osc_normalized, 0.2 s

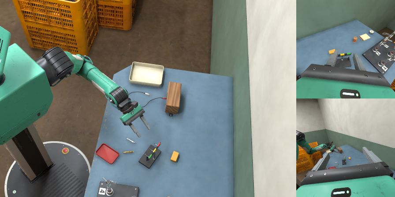R 639 -98 540, -11 99 -7, 99 11 7, 110. L 450 408 242, 84 -2 -54, -9 -99 -10, 50. Camera 932 -162 1664, -35 42 -84, 72 70 5

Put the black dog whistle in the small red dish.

[0.001, -0.002, 0.000, 0.000, 0.000, 0.000, -1.00, -0.049, -0.066, -0.257, -0.046, -0.023, 0.023, 0.29]
